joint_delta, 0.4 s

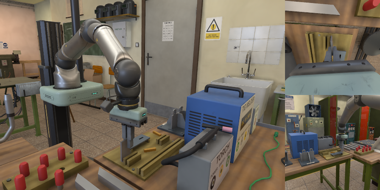R joints 8 64 -15 56 15 62 59, 707 -171 62, 0 0 -100, -99 -15 0, 4. Torso joints 461. Camera 1088 -561 354, -62 75 -24, 77 64 1

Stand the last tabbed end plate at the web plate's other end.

R495479498504497517502496
